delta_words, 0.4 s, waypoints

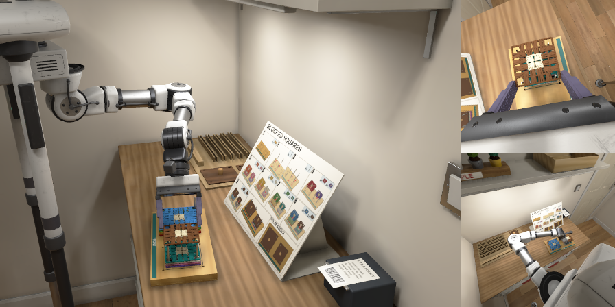R -132 606 994, 9 82 -57, -99 0 -15, 87. Base. Camera 702, 0 38 92, 100 0 0

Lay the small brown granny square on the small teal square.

R down 2 near 1 close 10 B500500500
